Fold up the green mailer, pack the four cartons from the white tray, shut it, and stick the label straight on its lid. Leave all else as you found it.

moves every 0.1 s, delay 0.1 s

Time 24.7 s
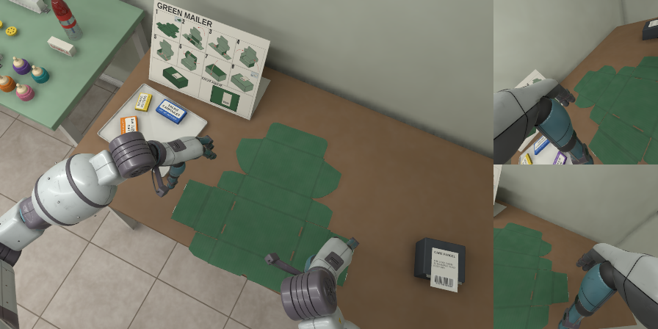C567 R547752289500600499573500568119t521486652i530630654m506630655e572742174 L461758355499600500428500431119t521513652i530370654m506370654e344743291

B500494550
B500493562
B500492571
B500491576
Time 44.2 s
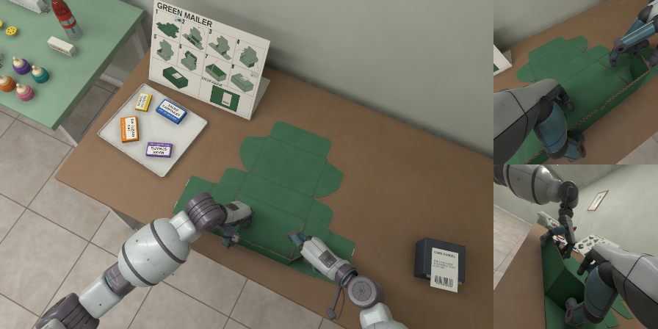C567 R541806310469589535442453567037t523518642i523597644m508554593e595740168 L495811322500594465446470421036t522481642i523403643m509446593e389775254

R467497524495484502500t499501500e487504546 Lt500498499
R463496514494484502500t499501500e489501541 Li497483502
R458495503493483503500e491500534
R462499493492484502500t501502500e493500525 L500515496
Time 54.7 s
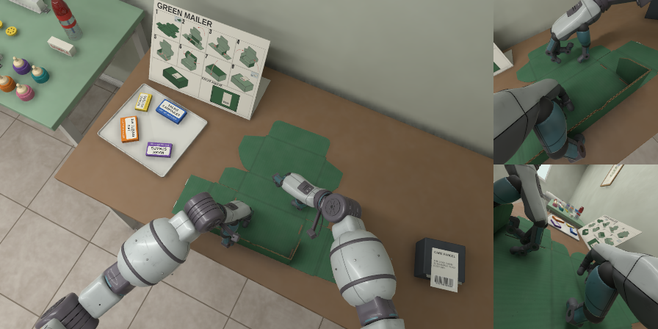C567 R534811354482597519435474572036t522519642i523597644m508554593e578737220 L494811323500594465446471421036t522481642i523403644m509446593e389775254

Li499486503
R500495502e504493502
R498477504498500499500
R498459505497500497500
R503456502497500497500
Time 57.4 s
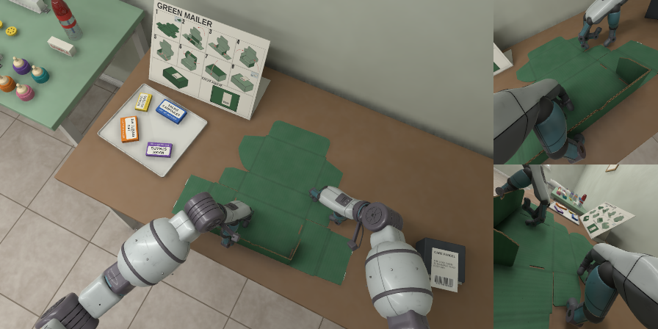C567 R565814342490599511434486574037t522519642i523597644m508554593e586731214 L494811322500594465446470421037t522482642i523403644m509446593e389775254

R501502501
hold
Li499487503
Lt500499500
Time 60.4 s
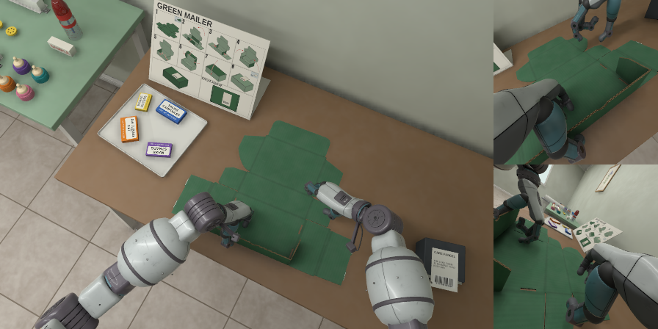C567 R558802344479595524436468570036t523519642i523597644m508554593e587734208 L494811322500594465446470421038t522482642i523402643m509446593e389775254

R489489504515500514500
R486493505514500513500
R481500508509500509500
R478506511
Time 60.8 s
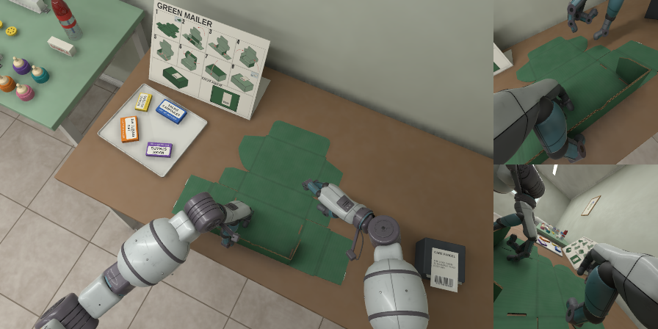C567 R551795346461582543445442560036t523519642i523597644m508554593e581746202 L494811322500594465446470421037t522482642i523402643m509446593e389775254

R476510514496500497500
R477514513490500491500 Lt500499499
R480513514487500488500e511472526
R481515513485500487500e509470529
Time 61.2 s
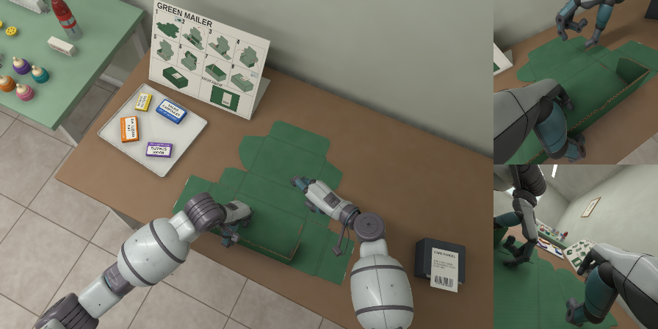C567 R542799351466586537441450564036t523519642i523597644m508554593e580742209 L494811322500594465446470421037t523481642i523402643m509446593e389775254

R483519512486500488500e503474531 Lt499499500
R483523511488500489500
R489523508492500492500 Lt499500500
R494520506
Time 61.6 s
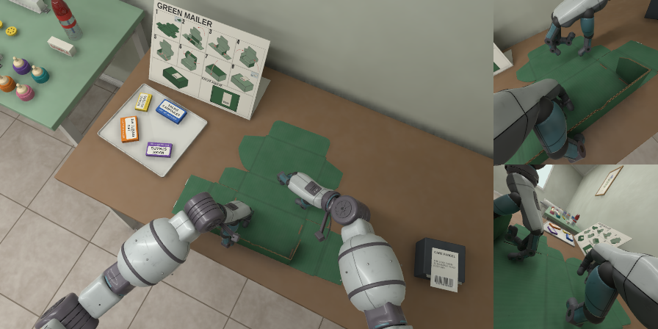C567 R536806353479595522436469570036t523519642i523597644m508554593e580735218 L494811322500594465446470421037t522481642i523402643m509446593e389775254

R498514503498500499500
hold
hold
R500502501
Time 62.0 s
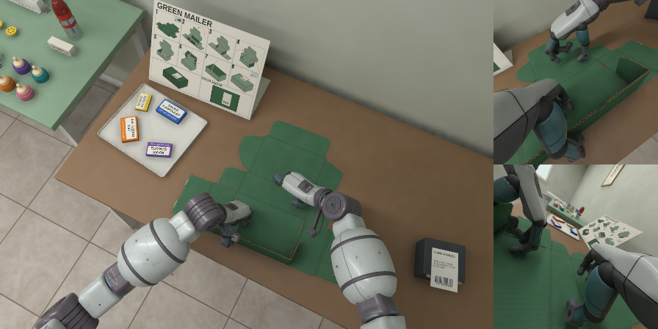C567 R535811355482597519435474571036t523519642i523597644m508554593e578735222 L494811322500594465446470421037t522481642i523402643m509446593e389775254

hold
Lt500500501
R500500501
R498483502499500499500
R496464503497500498500
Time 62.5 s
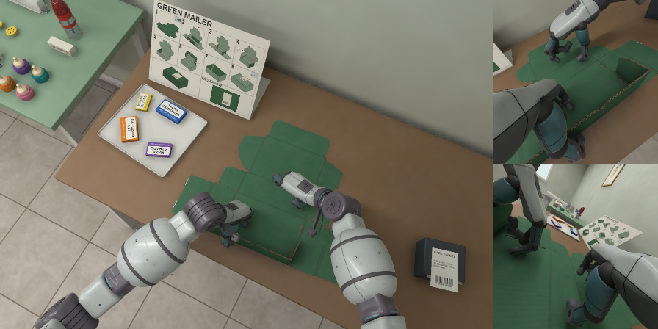C567 R534809354483597518434475571036t523519642i523597644m508554593e579734222 L494811322500594465446470421038t522482642i523402643m509446593e389775254

R502454502497500497500e520469502
R511462497497500498500e520472498
R527473490e521480488
R539482485
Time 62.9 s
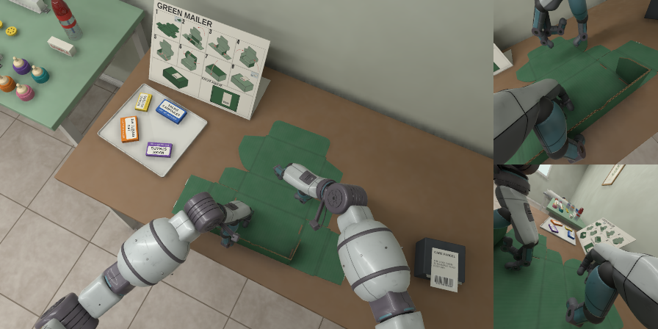C567 R538793353486598516434479572036t523519642i523597644m508554593e587723221 L494811322500593464446470421038t522482642i523402643m509446593e389775254

R548495482 Li499486504
R547506482 Lt500498500
R545519483499500500500 Lt500498499
R541526485498500499500e504505487
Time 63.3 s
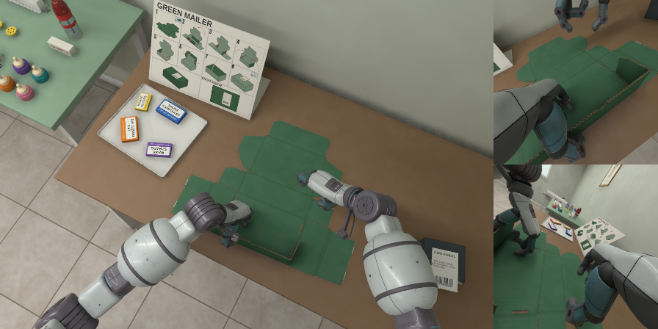C567 R556793345486598516434479572036t523519642i523597644m508554593e592723212 L494811322500594465446470421037t522481642i523403644m509446593e389775254

R531536489496500497500e498505498
R519543495495500496500e492507508
R507543500496500497500 Li499485503
R501537502
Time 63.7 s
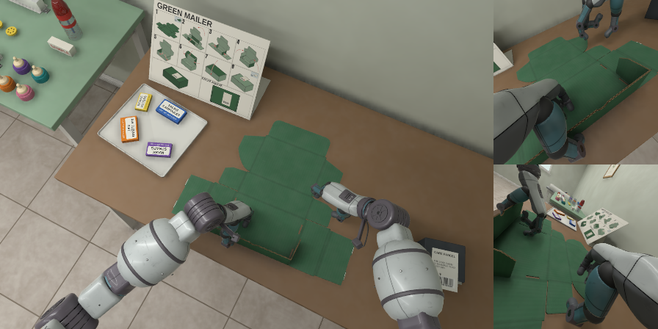C567 R565806342489599511433485573036t523519642i523597644m508554593e591725212 L494811322500594465446471421036t522481642i523403644m509446593e388775254

R499522503499500499500
hold
L499514496t500501500i499485502
hold
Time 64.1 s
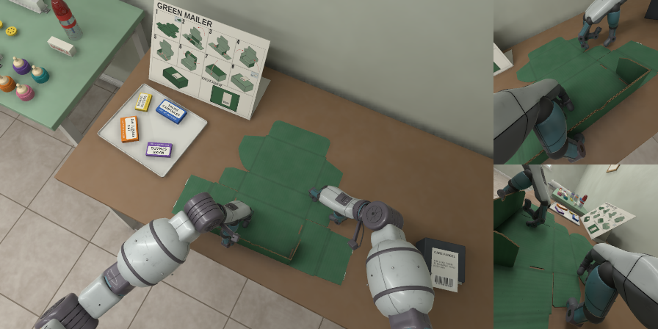C567 R564813342490599510433486573036t523519642i523597644m508554593e587729214 L494811322500594465446471421036t522480642i523403644m509446593e388775254

R501503501
L500514497
R501503501 Lt500500501
R501505501
R501508501 Li499487503
R501509502
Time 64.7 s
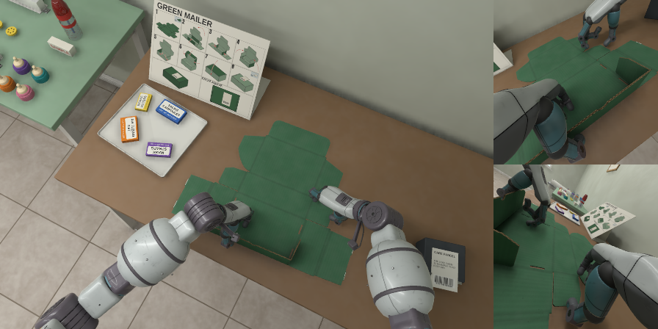C567 R565814342491599510433486573036t523519642i523597644m508554593e587730214 L494811322500594465446470421038t522482642i522402643m509446593e388775254

R501509502
R500502501t500499500
hold
hold
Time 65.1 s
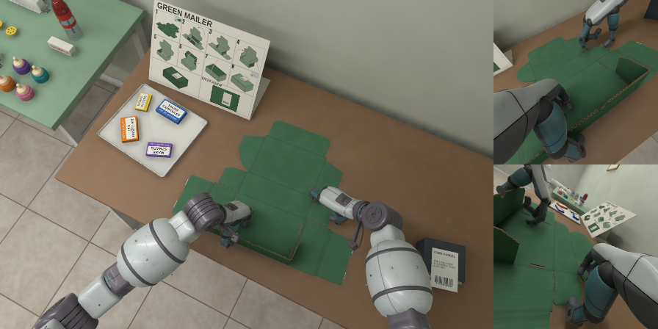C567 R565814342491599510433487573036t523519642i523597644m508554593e587730214 L494811322500594465446470421038t523482643i522402644m509446593e388775254

Lt499498499
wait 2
R500502502
R499502503t499500501 Li499487502
R497502503
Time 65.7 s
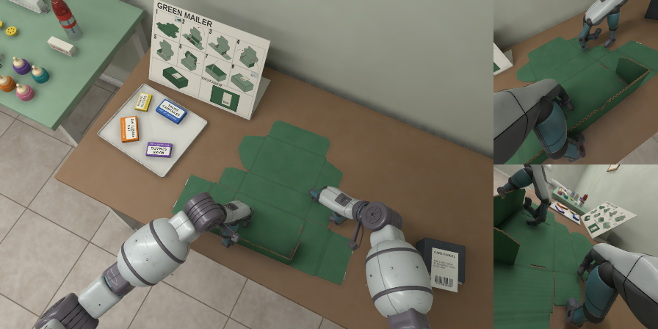C567 R564814342491599510433486573037t523518642i523597644m508554593e587730215 L494811322500594465446470421036t522481642i522402644m509446593e388775254

R496502503 Li499488502
R496503503 Lt500501500
R496503503 L500515497
R496503503 Li499488503
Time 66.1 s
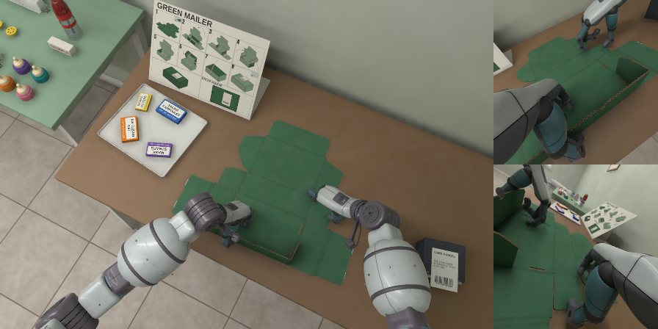C567 R563814343491599510433487573037t522518642i523597644m508554593e586730215 L494811322500593465446470421037t522481642i523402643m509446593e389775254

R495503504t501501500
R496503504
hold
Rt501500500 Lt501500500
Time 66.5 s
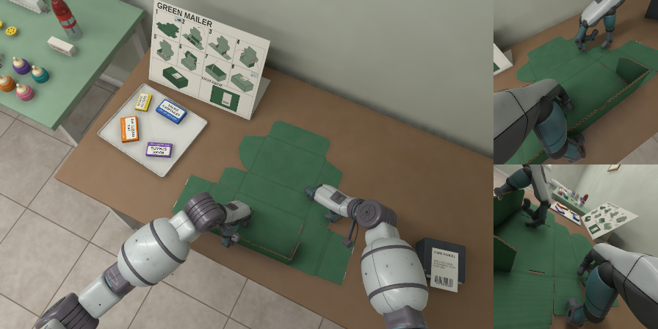C567 R561814343491599510433487573037t522519642i523597644m508554593e586730216 L494811322500593465446470421037t522482642i523402643m509446593e389775254

hold
Rt501500499
hold
R500502502
R500501502501501500500t501500500
R499496502501501501500 Li499487504
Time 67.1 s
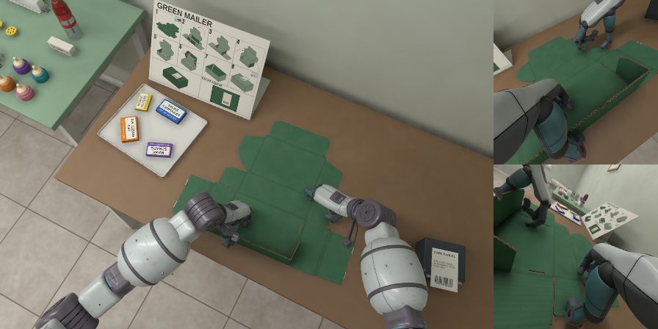C567 R561814344491599510433486573037t523519641i523597644m508554593e586730216 L494811322500593464446470421037t523482642i523402643m509446593e389775254

R499490501501500501500t500500501
R498482502504500504500 Lt499499501
R497478502508500507500
R495478501511500511500
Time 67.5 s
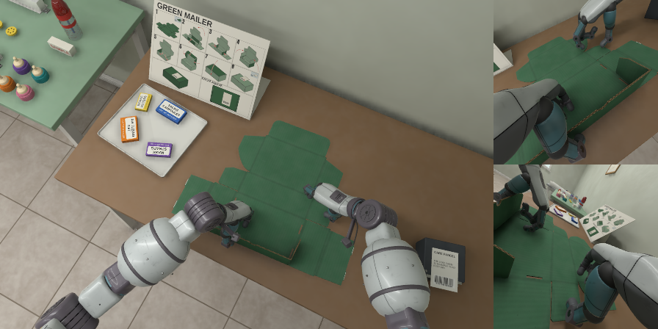C567 R560809344488598514434481573037t523519642i523597644m508554593e588730212 L494811323500594465446470421037t523482642i523403644m509446593e389775254

R493479501513500512500e500515480
R492483502514500513500e496520481
R492486503514500513500e491524483
R489491502514500514500e484530486
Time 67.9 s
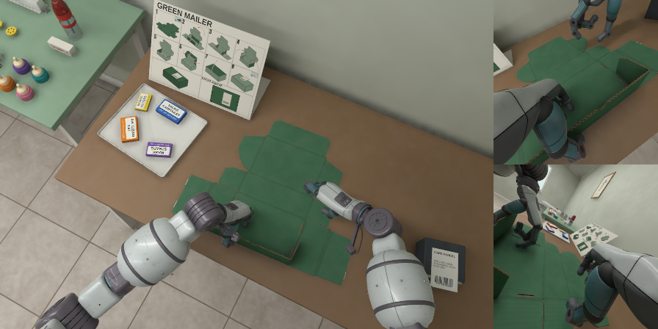C567 R556799345472591531439459567037t523519642i523597644m508554593e587737204 L494811322500594465446470421037t522482643i523403644m509446593e389775254

R487492504515500514500e480530489 Li499486503
R483497507511500510500e481523496 L499514496t499498499
R478506510504500504500e486514505
R476510514496500497500
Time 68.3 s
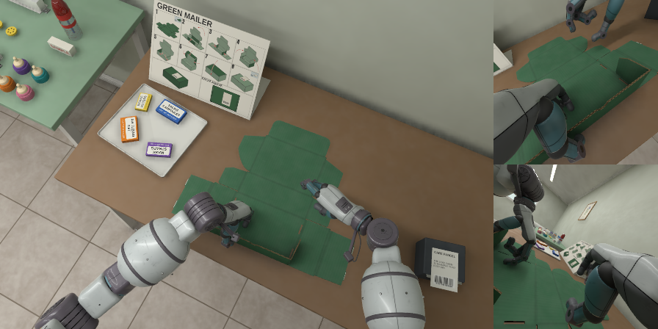C567 R550796346460580544446440559037t523519642i523597644m508554593e582745202 L494811322500594465446470421037t522481643i523403644m509446593e389775254

R477513514490500491500
R480512514487500488500
R481515512485500487500 Li499487502
R482519511486500488500 Lt500501500
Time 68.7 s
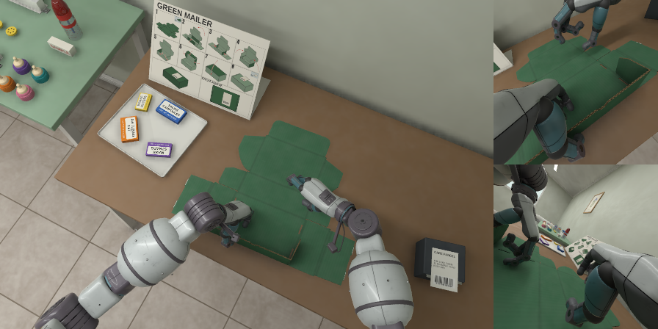C567 R541800351468588536441452565037t523519642i523597644m508554593e581741209 L494811322500594465446470421036t522480642i522402644m509446593e388775254

R484522511488500489500 L500515496
R488523508491500492500e493488524
R492521506e493496516
R498515503e495501507
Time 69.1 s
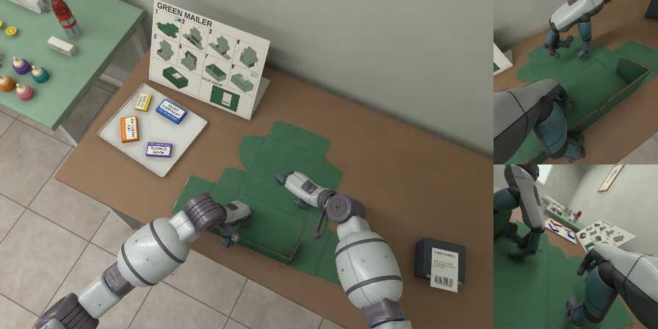C567 R535808354481596521435472571037t523519642i523597644m508554593e580733220 L494811322500594465446470421037t522481642i523402643m509446593e389775254

Re497502502 Lt501500500
R502501502
hold
R500503501499500500500 Li499487503
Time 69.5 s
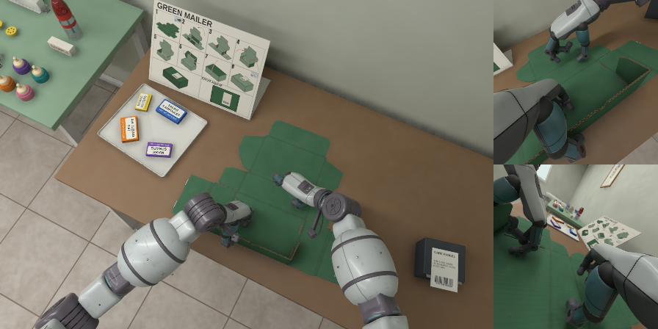C567 R535811354482596520435473571037t523519642i523597644m508554593e579733222 L494811322500594465446470421037t523481642i523402643m509446593e389775254

hold
hold
R498482502498500499500
R497462503497500498500
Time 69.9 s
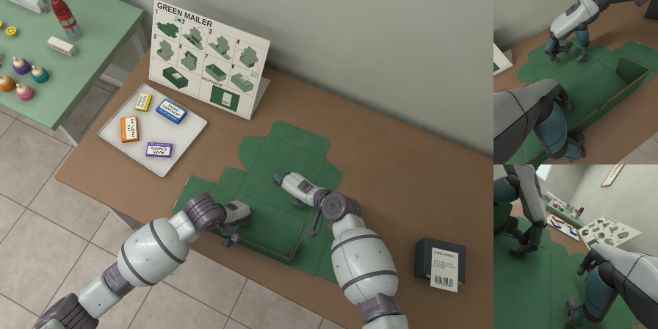C567 R534811354482596519435474571037t523519642i523597644m508554593e579733222 L494811322500593465446470421037t523481642i523402643m509446593e389775254

R503451502497500497500
R511462496497500498500
R527474489e521482488 Lt499500500
R540483485e521488481
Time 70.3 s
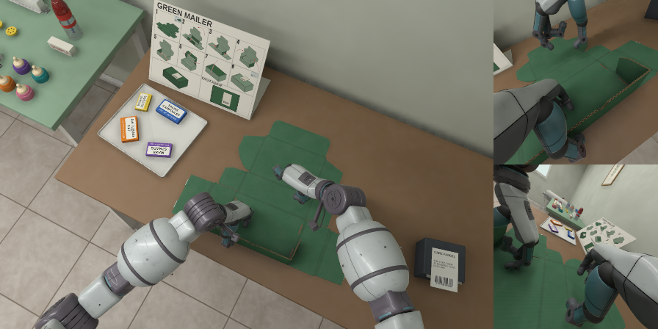C567 R536794353486598516434479572037t523519642i523597644m508554593e588722221 L494811322500593464446470421037t523481642i523402643m509446593e389775254

R548496482e518495478 Li499488504
R547507482e512501479
R545518483499500500500
R541525486499500499500
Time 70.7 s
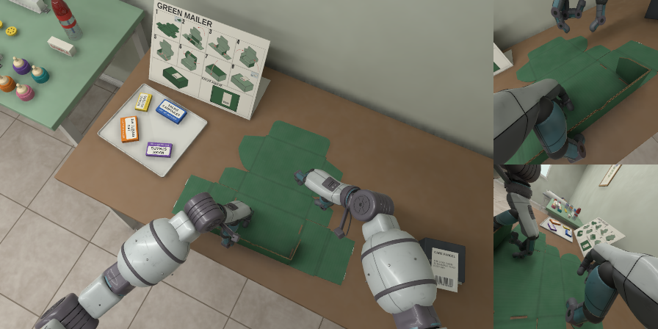C567 R552792347486598516434479572037t523519642i523597644m508554593e593720214 L494811322500594465446470421037t522482642i523402644m509446593e389775254

R530537490496500497500
R517544496495500496500
R505542500496500496500e488510512
R501536502498500498500e489510509
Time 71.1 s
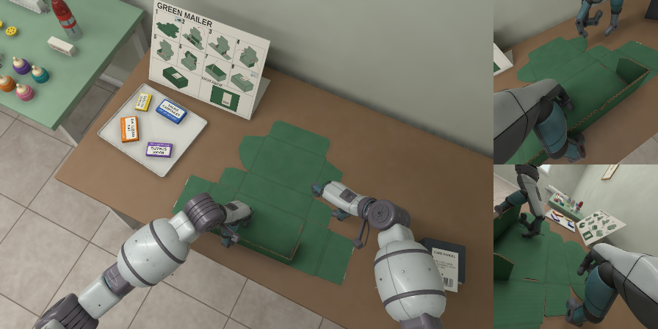C567 R565806342489599512434484573037t523519642i523597644m508554593e590726213 L494811322500594465446471421037t522482642i523403644m509446593e388775254

R500520502 L499515496
R501510501 Li499487503
hold
L499514496
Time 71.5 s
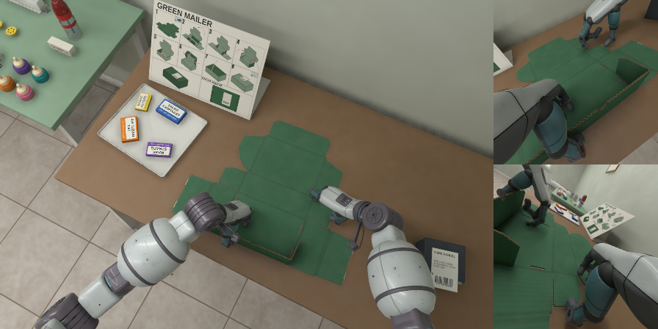C567 R565813342490599511433485573037t523519642i523597644m508554593e588728214 L494811322500594465446471421037t522482642i523403644m509446593e388775254

hold
L500515496i499487502
R501502501
R504503499
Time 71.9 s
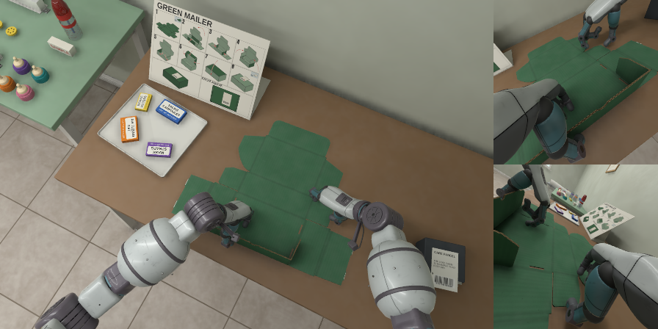C567 R565813342490599511433485573037t523519642i523597644m508554593e588728214 L494811322500594465446470421037t522482642i523403643m509446593e389775254

R507504498 Lt500500501
R507504499
hold
R501502501
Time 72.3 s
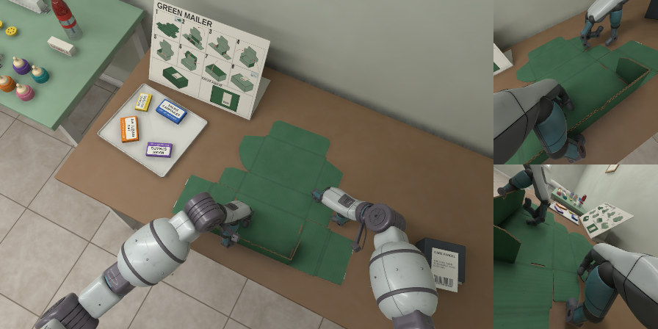C567 R566813341490599511434485573037t523519642i523597644m508554593e588728214 L494811322500593465446470421038t522483643i523402643m509446593e389775254

Lt500498500
hold
R501503501 Lt500498499
R501506501
R501508502
R501509502 Lt500499500
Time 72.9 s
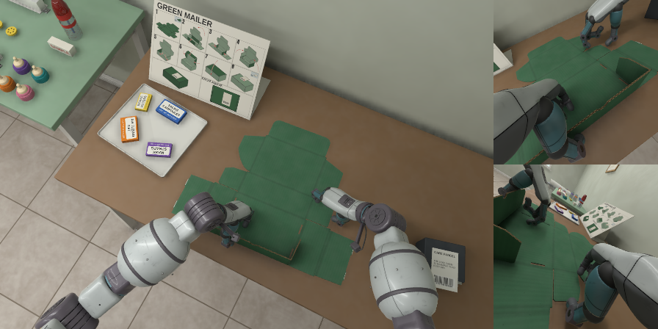C567 R567814341490599511433485573037t523519642i523597644m508554593e588729214 L494811322500594465446470421036t522481642i523402643m509446593e389775254

R500508502
R501502501
Rt499499500
hold
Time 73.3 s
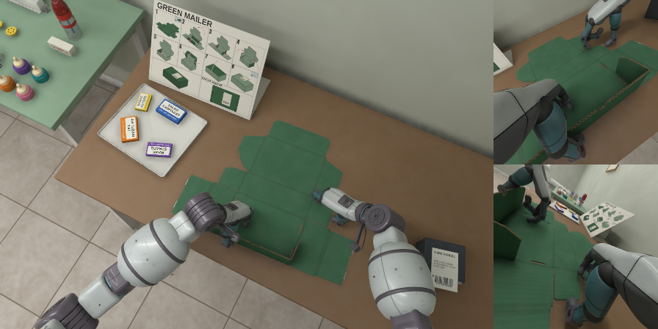C567 R567815341491599511433486573036t523519642i523597644m508554593e588729214 L494811322500594465446470421037t522481642i523402643m509446593e389775254

Li499487503
hold
R500502501
R499502501 Lt500499500
R498502502 Lt500499500
R497502503 Lt500499500i499487504
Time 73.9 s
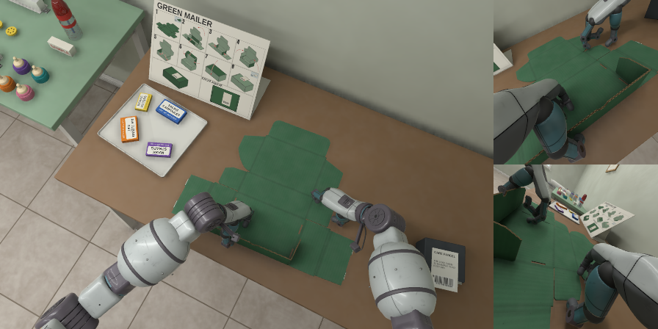C567 R566815341490599511434485573037t522518642i523597644m508554593e588729214 L494811322500594465446470421037t522481642i523402643m509446593e389775254

R496502504 Lt500499500
R495502504 Lt500500499
R495502504 Lt499500500
R502502501t501502500 Lt500500501
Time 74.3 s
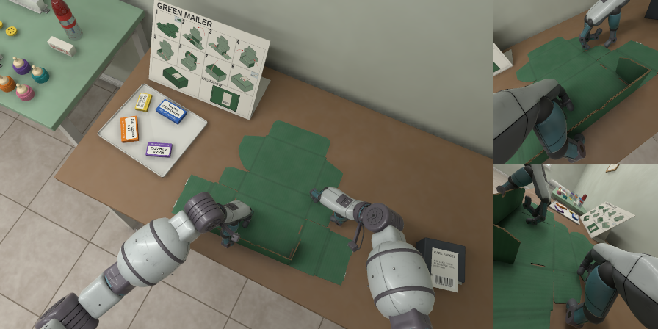C567 R565815342491599511434486573039t521516642i523597644m508554593e587729214 L494811322500594465446470421037t522481641i523403644m509446593e389775254

Lt500500501
Rt502503499
hold
hold
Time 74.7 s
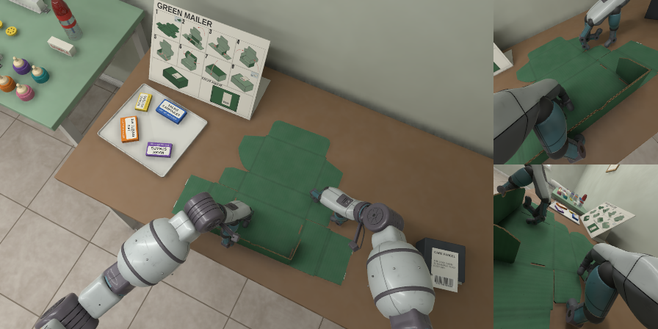C567 R566815342490599511433486573037t522518642i523597644m508554593e587729214 L494811322500594465446470421037t522482642i523403644m509446593e389775254

Li500487503
R499502502
R496503503499500500500
R494501503 Lt500499499
R494494503
R494487503502500502500t502503499 Li500486502
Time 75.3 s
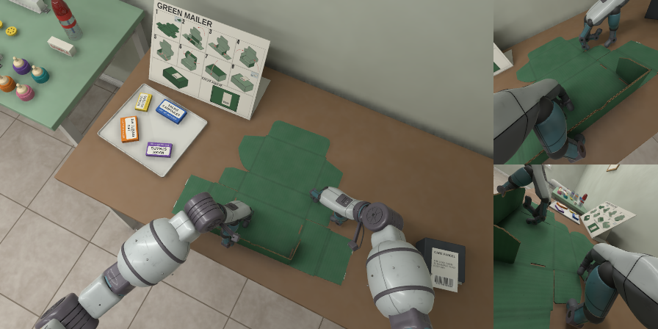C567 R565815342491599510433486573039t521517643i523597644m508554593e588728214 L494811322500594465446470421037t523481642i523403644m509446593e389775254

R493479504505500505500
R491477503508500509500 Lt499500500
R490476503512501512500t504505498
R488479503514501514500t505505498
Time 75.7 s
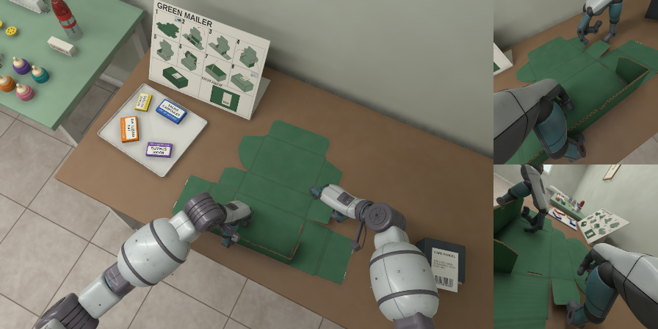C567 R563807342486598516434479572039t520516643i523597644m508554593e589729211 L494811322500594465446470421037t523481642i523402643m509446593e389775254

R487484503515501514500e494523480
R485489504515500514500t506503499e489526484
R484494505515500514500 Li500488503
R482498506513500513500t505499501
